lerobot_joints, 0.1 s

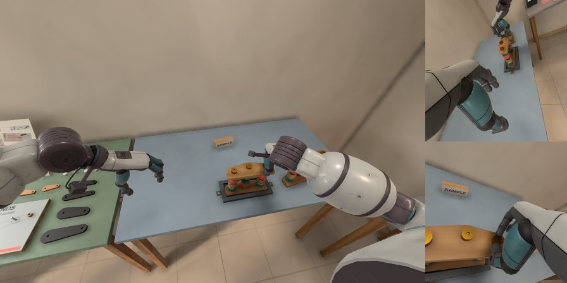R joints 14 58 -18 133 20 -92 75, 501 -366 941, 0 0 -100, 83 -55 0, 9, tips 24 38 133, 27 79 135, 9 56 79. L joints 85 63 -86 128 81 -49 -6, 499 119 1028, 0 0 -100, -34 94 0, 79, tips 22 -8 153, 34 -107 155, 9 -108 155. Torso joints 545. Camera 138 -22 1528, 69 -19 -70, -27 -96 0
{"right_j1.pos": 13.9, "right_j2.pos": 58.1, "right_j3.pos": -18.0, "right_j4.pos": 133.5, "right_j5.pos": 19.9, "right_j6.pos": -92.5, "right_j7.pos": 74.9, "right_grip.pos": 8, "right_thumb_x.pos": 24.3, "right_thumb_y.pos": 37.7, "right_thumb_z.pos": 132.9, "right_index_x.pos": 26.6, "right_index_y.pos": 79.0, "right_index_z.pos": 135.1, "right_middle_x.pos": 9.1, "right_middle_y.pos": 56.0, "right_middle_z.pos": 78.6, "left_j1.pos": 85.5, "left_j2.pos": 62.7, "left_j3.pos": -86.1, "left_j4.pos": 127.8, "left_j5.pos": 81.2, "left_j6.pos": -49.2, "left_j7.pos": -6.0, "left_grip.pos": 66, "left_thumb_x.pos": 21.5, "left_thumb_y.pos": -8.2, "left_thumb_z.pos": 153.4, "left_index_x.pos": 34.0, "left_index_y.pos": -107.4, "left_index_z.pos": 155.0, "left_middle_x.pos": 9.4, "left_middle_y.pos": -107.5, "left_middle_z.pos": 154.8, "t1.pos": 545.5}

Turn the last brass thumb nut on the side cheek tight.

{"right_j1.pos": 10.4, "right_j2.pos": 65.5, "right_j3.pos": -16.0, "right_j4.pos": 133.4, "right_j5.pos": 26.6, "right_j6.pos": -78.1, "right_j7.pos": 65.9, "right_grip.pos": 9, "right_thumb_x.pos": 24.4, "right_thumb_y.pos": 36.7, "right_thumb_z.pos": 132.9, "right_index_x.pos": 26.7, "right_index_y.pos": 79.9, "right_index_z.pos": 135.0, "right_middle_x.pos": 9.1, "right_middle_y.pos": 56.0, "right_middle_z.pos": 78.5, "left_j1.pos": 85.7, "left_j2.pos": 62.7, "left_j3.pos": -86.0, "left_j4.pos": 128.1, "left_j5.pos": 81.0, "left_j6.pos": -49.3, "left_j7.pos": -5.8, "left_grip.pos": 66, "left_thumb_x.pos": 21.7, "left_thumb_y.pos": -8.2, "left_thumb_z.pos": 153.4, "left_index_x.pos": 34.0, "left_index_y.pos": -107.6, "left_index_z.pos": 155.0, "left_middle_x.pos": 9.4, "left_middle_y.pos": -107.7, "left_middle_z.pos": 154.8, "t1.pos": 544.6}
